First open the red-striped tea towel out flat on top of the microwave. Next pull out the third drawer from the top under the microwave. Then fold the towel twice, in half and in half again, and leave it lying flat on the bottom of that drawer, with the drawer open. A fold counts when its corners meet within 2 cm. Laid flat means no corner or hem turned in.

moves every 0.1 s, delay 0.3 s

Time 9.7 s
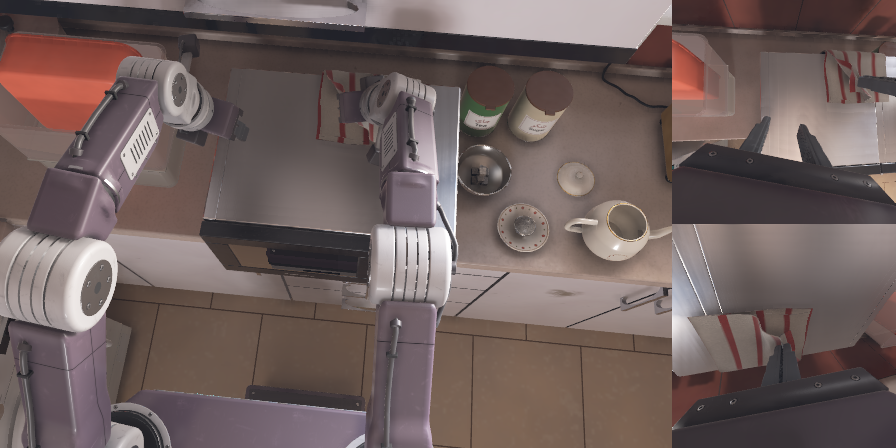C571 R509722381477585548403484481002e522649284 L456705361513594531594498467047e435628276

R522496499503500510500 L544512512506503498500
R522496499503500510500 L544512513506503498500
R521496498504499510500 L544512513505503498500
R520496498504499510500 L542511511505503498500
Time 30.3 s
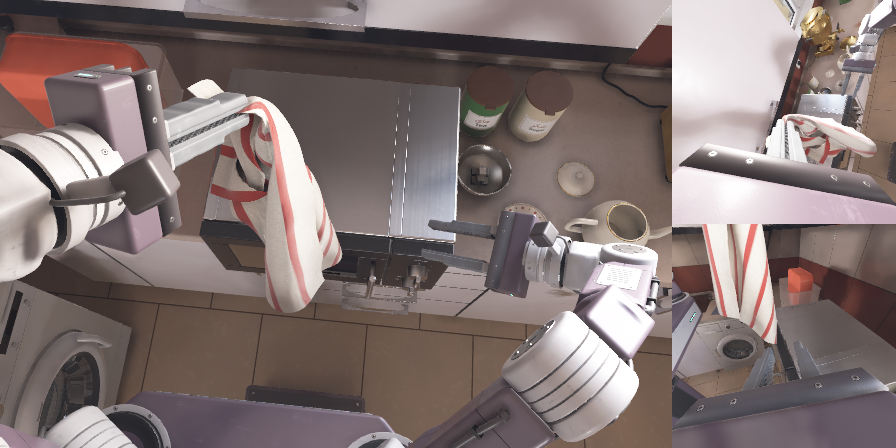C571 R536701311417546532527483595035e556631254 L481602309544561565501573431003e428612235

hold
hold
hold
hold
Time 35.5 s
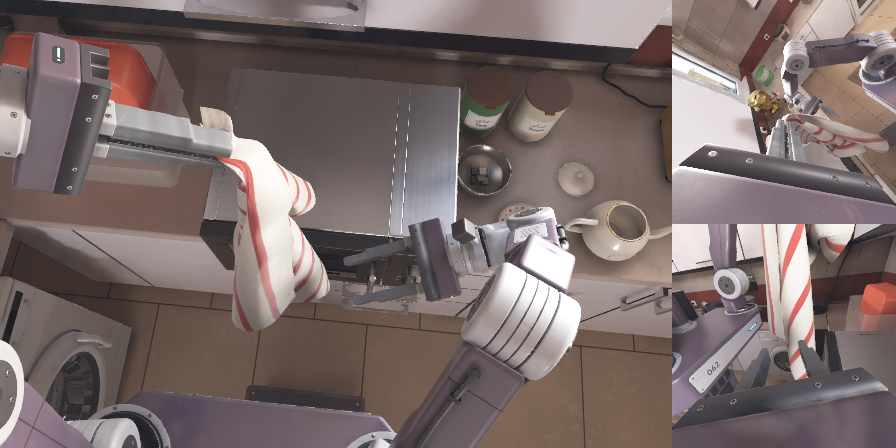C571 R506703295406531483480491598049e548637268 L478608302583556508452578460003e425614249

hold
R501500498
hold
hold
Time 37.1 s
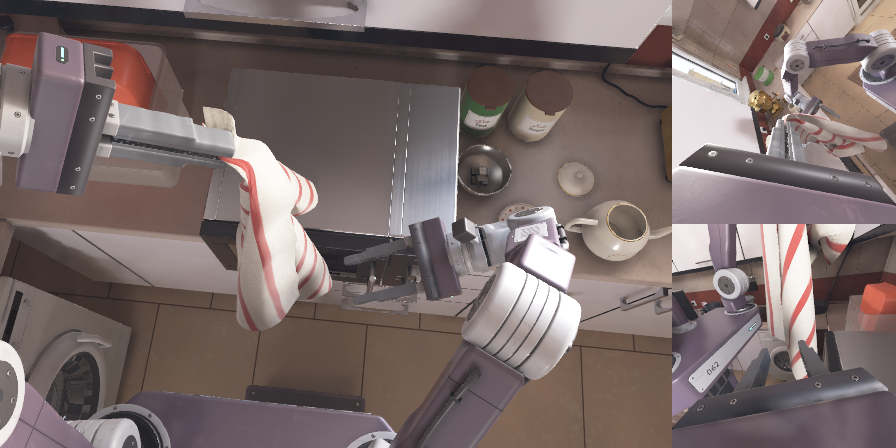C571 R506703295406531483480491598049e548637268 L478608303583556508452578460003e425614249

hold
hold
hold
hold
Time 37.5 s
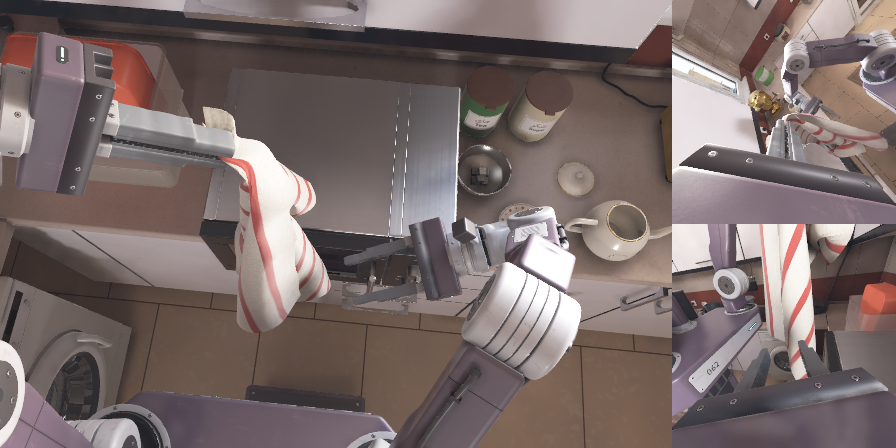C571 R506703295406531483480491598049e548637268 L478608303583556508452578460003e425614249

R498502496500496500495
R494505494500492501485
R490507493499488502500
R487508491499487502496
R485508491500489501500
R485506491500493501500
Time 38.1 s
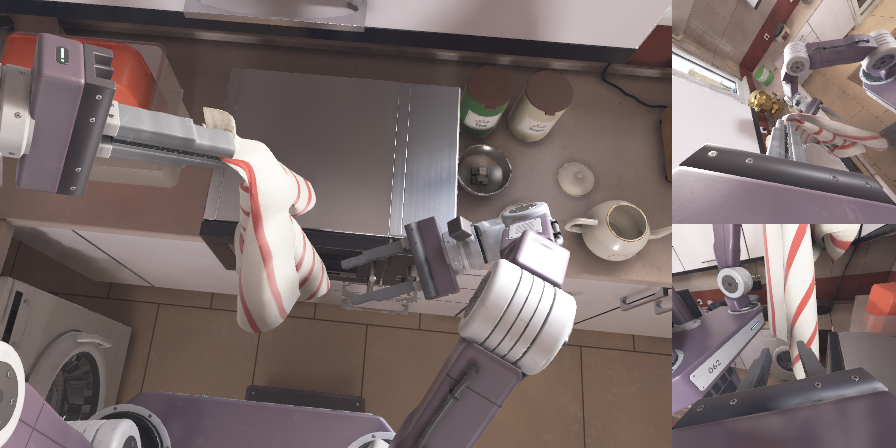C571 R505704294407530478474491596034e547638270 L478608302583556509452578460003e425614249

R486505491
R487504493
R488503496500500500500
R489502498
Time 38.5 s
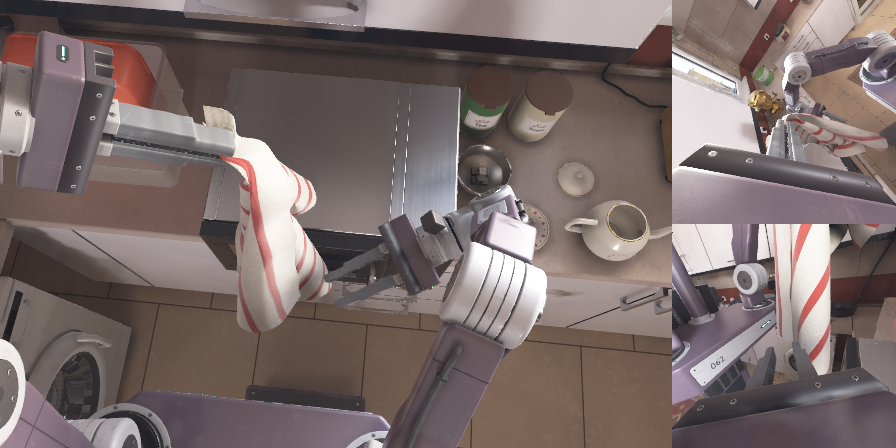C571 R499708292411528463460492591030e542642275 L478608303583556508452578460003e425614249

R491502500
R494502501
R497501500
hold
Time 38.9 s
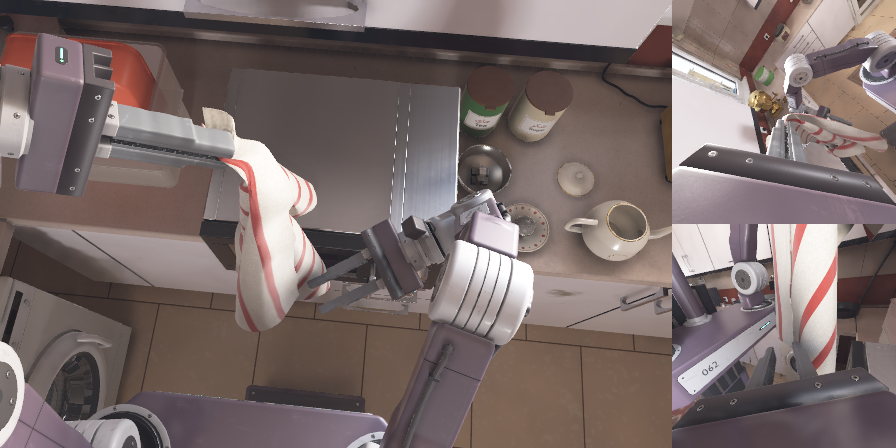C571 R493709290411527462459492591030e539641276 L478608302583556509452578460003e425614249

hold
hold
hold
hold
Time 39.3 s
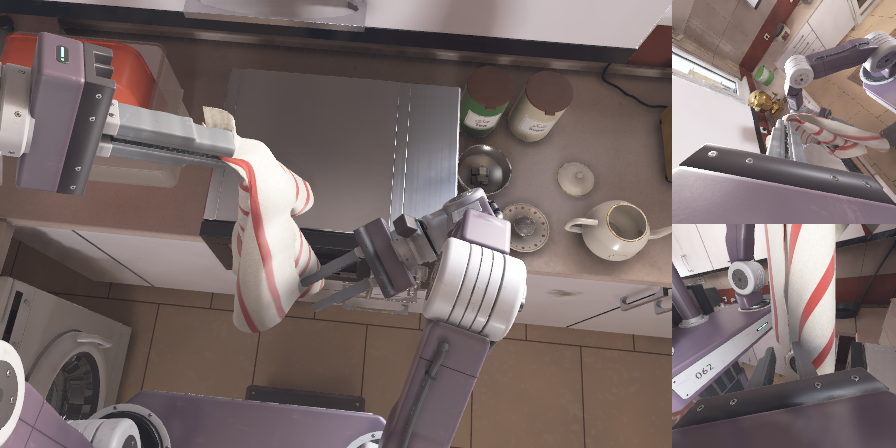C571 R490709291411528462459492591030e538642277 L478608303583556508452578460003e425614249

hold
hold
hold
hold
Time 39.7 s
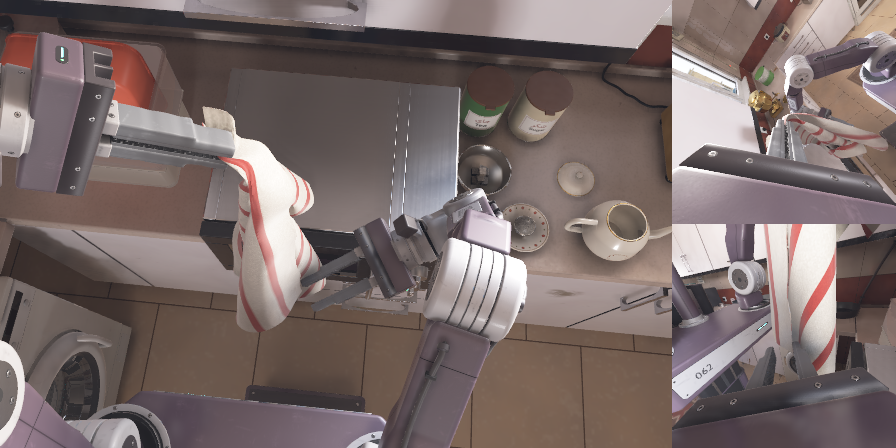C571 R490709291411528463459492591030e538641276 L478608303583556508452578460003e425614249

hold
hold
hold
R497500497
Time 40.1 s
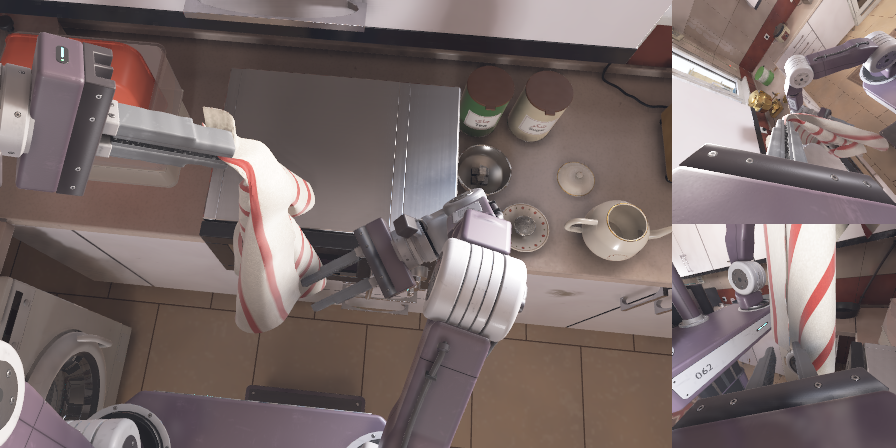C571 R491709291411528463459492591030e538641276 L478608303583556508452578460003e425614249

R493501495
R491501494501500500500
R491501493501500500497
R492501493
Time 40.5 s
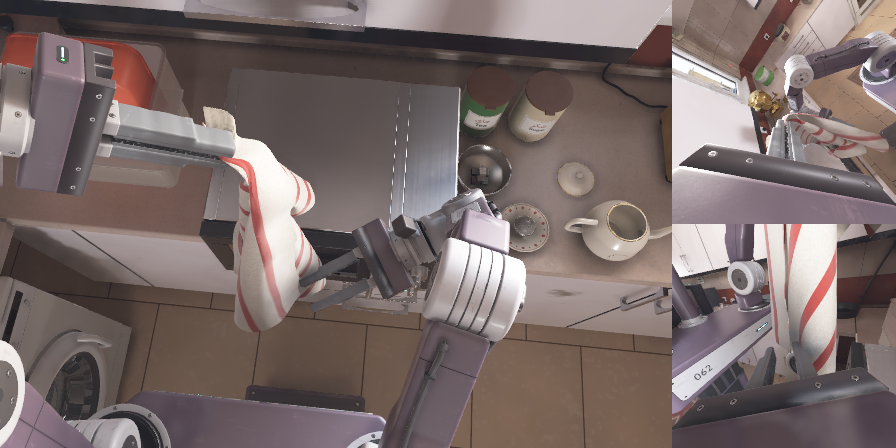C571 R489709291411527463459492591030e538641276 L478608303583556508452578460003e425614249

R493501495500500500470
R495501498
R497501501
R499500501
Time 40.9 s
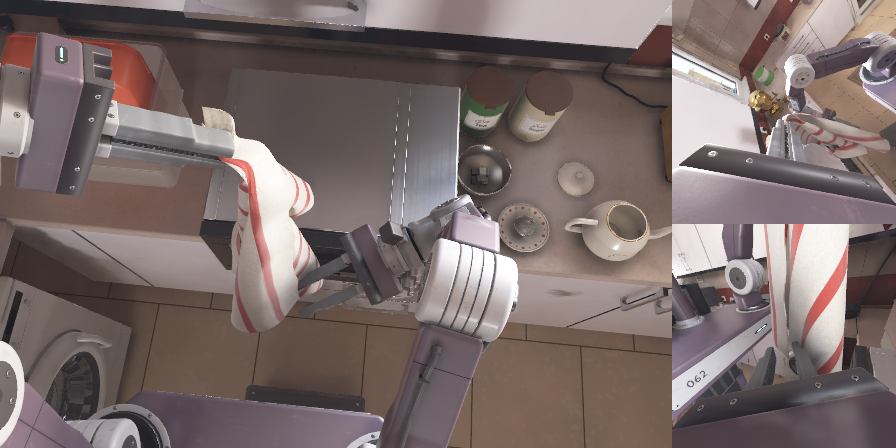C571 R486710289411528463459491591030e536640276 L478608302583556508452578460003e425614249

hold
hold
hold
hold
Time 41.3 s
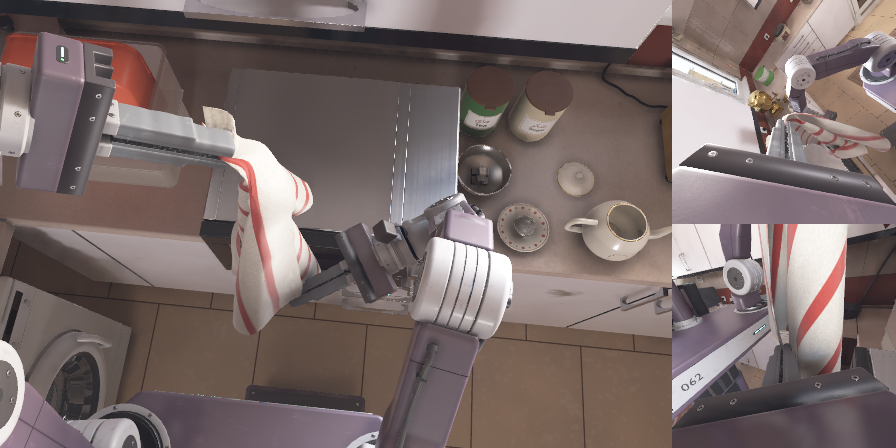C571 R483710289412528463459491591002e534640277 L478608303583556508452578460003e425614249

hold
hold
hold
hold
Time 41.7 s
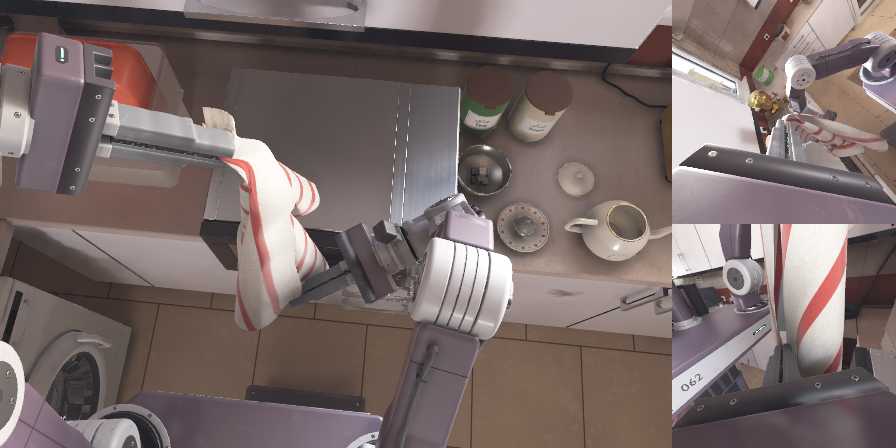C571 R483710289411528463459491591002e534640276 L478608302583556508452578460003e425614249

hold
hold
R502499499
R507495500502503499500 L499503499500498501500
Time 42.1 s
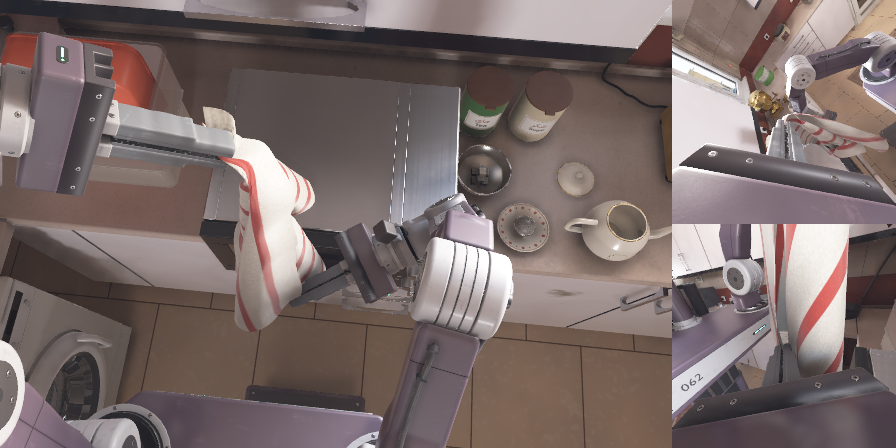C571 R484710289411528463459491591002e534640276 L478608303583556508452578460003e425614249

R514490501504505496500 L495507500500495503500
R521485503507507493500 L492510500501491505500
R527480504508509490500 L489513500501489505500
R530477504509511489500 L486515501500488506500
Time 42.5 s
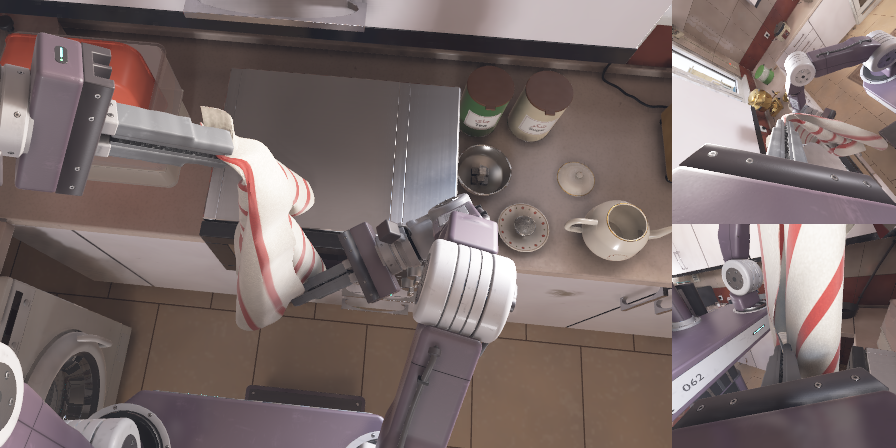C571 R484709290411529464460491591002e535639275 L478609303582556509452577459003e425614248

R530476505509511488500 L485516502500487506500
R530476506508511488500 L486516503500487506500
R531476507508512488500 L487516504500487506500
R531474507508512488500 L487517504499487507500
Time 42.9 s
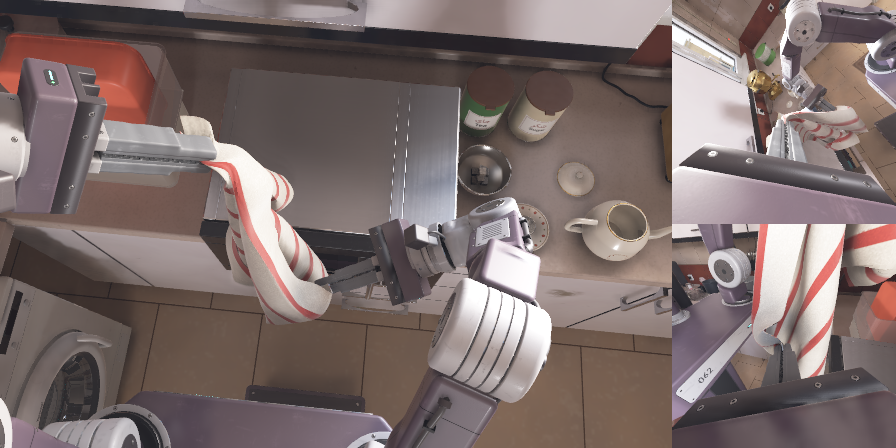C571 R496700292413546483473484595002e537627262 L472615304575562523454574451003e425612239

R532471507508511487500 L487518504499488507500
R532469507508511487500 L487519504499489507500
R532467506508511487500 L488521504498489506500
R532465506508511487500 L488522504498489507500
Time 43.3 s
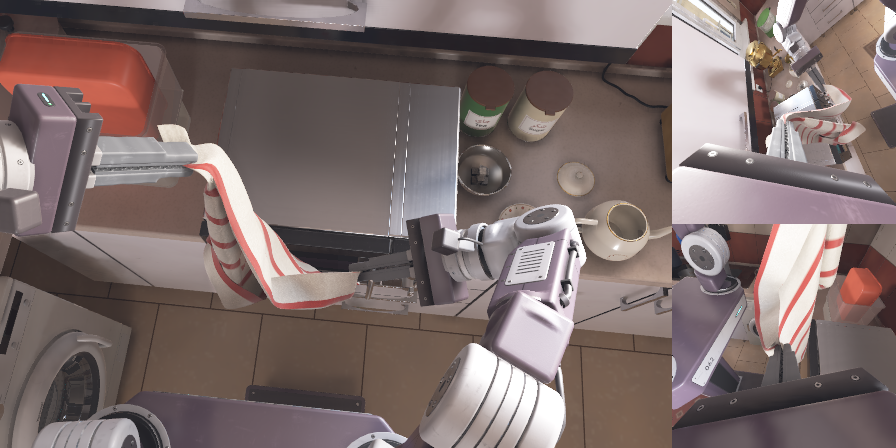C571 R508691295421561502485477596002e534618245 L466621307566567534457570443003e426612230

R533463506507511487500 L488523505498490507500
R534461507508511487500 L489524505498491507500
R534459507508510487500 L490525505498491507500
R534458507508511487500 L490526505497491507500
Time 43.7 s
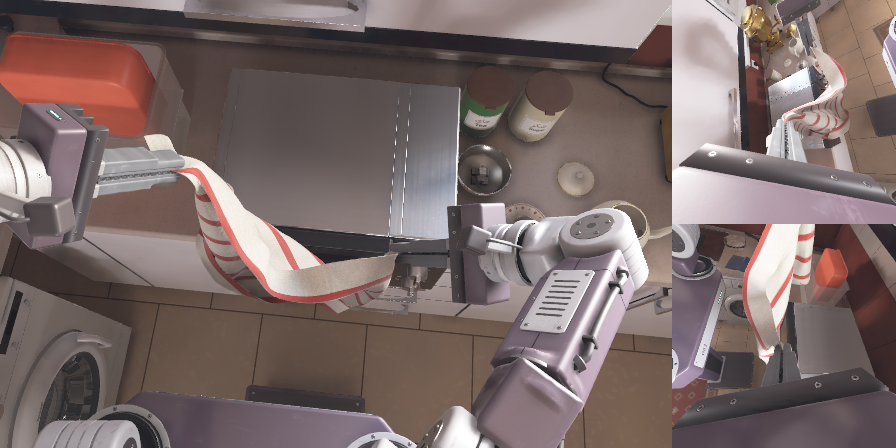C571 R523674299439575524496467594002e527613233 L459631310551575543461564434003e425612224

R534458507508511487500 L489526505497491507500
R532459507508511488500 L490525505497492507500
R530463506507510489500 L491522504497493506500
R524472504505508491500 L494517503497495505500
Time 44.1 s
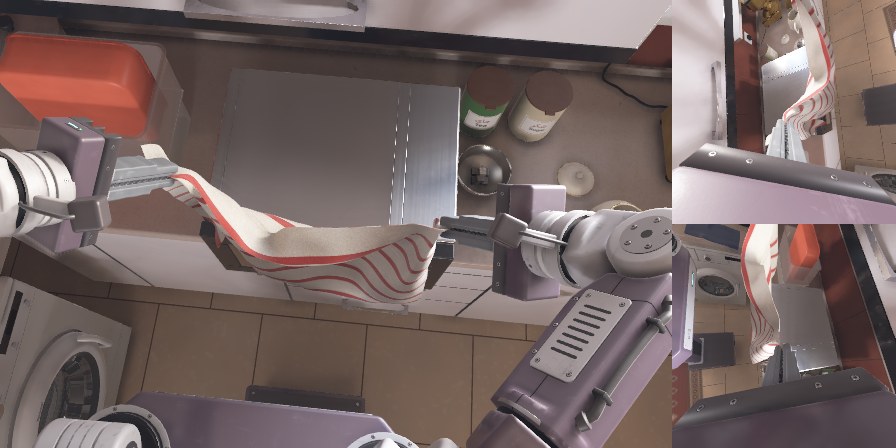C571 R537656302460582541503456590002e523612227 L454642313538581545464558427003e425613222

R517482503503506494500 L497511501498496503500
R509491501502503497500 L499506499
hold
R502500498
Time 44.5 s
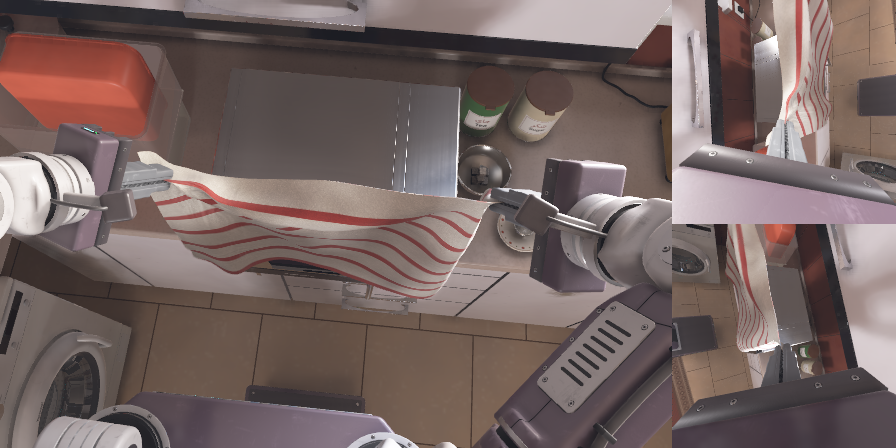C571 R547642305478583552508449585002e523612226 L450651315527585545467552421003e424613222

hold
hold
hold
R502501498 L502500499
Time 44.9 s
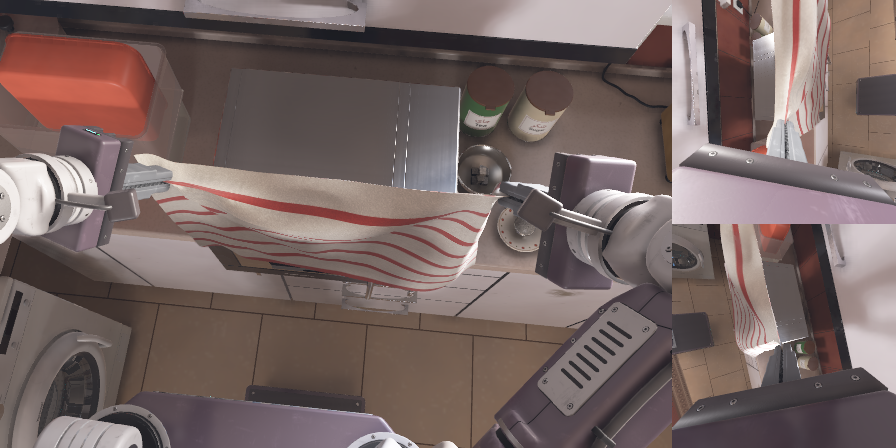C571 R549640305481582553508447585002e523612226 L449652315526585545468552421003e424613222

L502499499
hold
hold
hold
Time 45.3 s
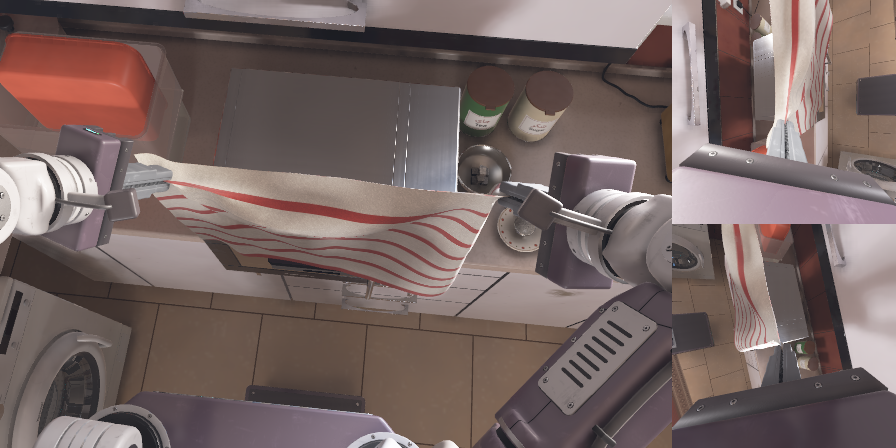C571 R549640305480582553508448585002e523612227 L449652315526585545468552421003e424613223

R502501498
hold
hold
hold
